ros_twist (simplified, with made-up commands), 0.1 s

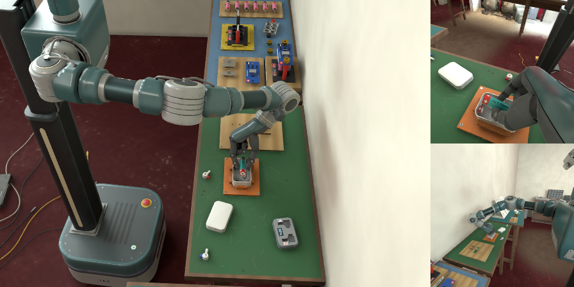R 549 -160 56, 5 -50 -86, -100 -10 0, 5, tips 16 33 124, 15 61 125, 7 45 63, -10 43 56, -22 42 51. Base. Camera 580 -992 1049, -9 67 -74, 99 13 0

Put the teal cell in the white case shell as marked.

twist: {linear: {x: 0.000, y: 0.000, z: 0.000}, angular: {x: 0.00, y: 0.00, z: 0.00}}
gripper: {position: 0.000}
thumb: {thumb_x: 0.000, thumb_y: 0.000, thumb_z: 0.000}
index: {index_x: 0.000, index_y: 0.000, index_z: 0.000}
middle: {middle_x: 0.000, middle_y: 0.000, middle_z: 0.014}
ring: {ring_x: 0.000, ring_y: 0.000, ring_z: 0.000}
little: {little_x: 0.000, little_y: 0.000, little_z: 0.000}
cmd_vel: {linear: {x: 0.000, y: 0.000}, angular: {z: 0.00}}
